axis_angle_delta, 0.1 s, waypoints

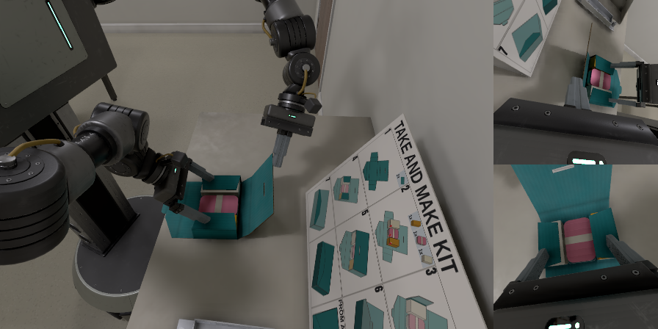R 473 10 830, 59 29 -75, 44 -90 0, 110. L 604 130 891, 4 -70 -71, -86 -39 33, 0. Camera 766 -302 1397, -33 58 -74, 90 44 -5

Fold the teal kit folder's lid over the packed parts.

right position: 0.0 0.0 -0.4; rotation: -0.40 0.89 -0.20 0.7; gripper: 11.0
left position: -3.6 -1.7 0.9; rotation: 0.39 -0.92 -0.05 2.9
